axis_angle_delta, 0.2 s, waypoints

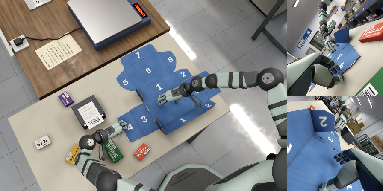R 535 4 20, 5 14 -99, 28 95 15, 73, tips 12 -4 104, 18 82 105, 3 82 105, -10 82 102. L 510 267 17, 7 -43 -90, -14 89 -43, 13, tips 13 -27 104, 17 -53 105, 3 -54 105, -10 -54 102. Base. Camera 211 340 1210, 32 -19 -93, -45 -89 3

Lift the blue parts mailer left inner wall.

right position: -0.1 -0.1 -2.0; rotation: 0.99 -0.06 0.11 2.2; gripper: 5.9; thumb: -0.2 1.8 0.2; index: 0.0 0.1 0.0; middle: 0.0 0.0 -0.1; ring: 0.0 0.0 0.0
left position: 0.3 -0.9 -0.2; rotation: 0.00 1.00 -0.07 0.4; gripper: 1.6; thumb: -0.1 0.3 0.1; index: -0.1 0.1 0.0; middle: 0.0 0.0 0.0; ring: 0.0 -0.1 0.0
base: 0.0 0.0 0.0
